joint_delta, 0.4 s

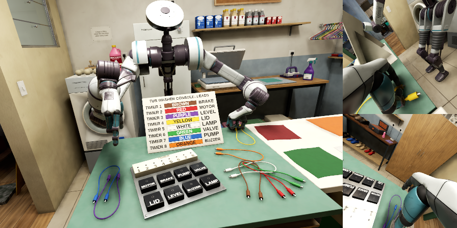R joints 60 30 -16 105 31 -100 22, 772 -277 230, 0 0 -100, 100 0 0, 85, tips 21 -14 152, 22 129 153, 9 55 95. L joints 10 57 0 117 92 -86 -74, 427 364 0, 1 1 -100, 12 99 1, 0, tips 24 -43 134, 27 -70 135, 9 -56 78. Torso joints 509. Base. Camera 1442 -127 536, -93 8 -35, 11 99 -7

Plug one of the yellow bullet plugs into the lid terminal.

R505498493501502506502501t500500500i500500500m500500499 L500500500499500500499500t501495498i500505498m500500500 B500500500
